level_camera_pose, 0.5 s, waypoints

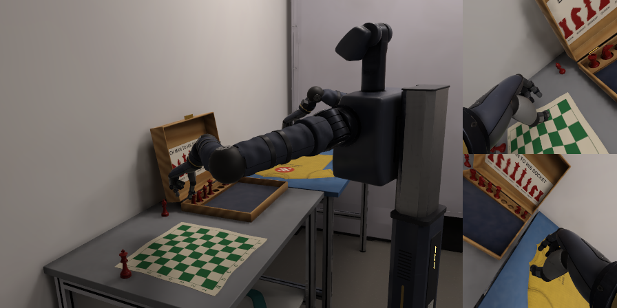R 255 386 1772, 0 100 -1, -90 0 44, 22, tips 15 21 124, 15 73 125, 6 43 74, -10 40 66, -21 39 59. L -189 472 1321, -7 100 2, 88 7 -46, 21, tips 15 -22 124, 15 -72 126, 6 -44 74, -10 -41 66, -21 -40 59. Base. Camera 608, -1 24 97, 100 4 0
R564596693500600499410500544022t500500500i500500500m500500500r500500500l500500500 L453618580493600502588507454021t500500500i500500500m500500500r500500500l500500500 B500500500

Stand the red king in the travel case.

Ri500499500 L432618537495600502589506454021t499499500m499500501
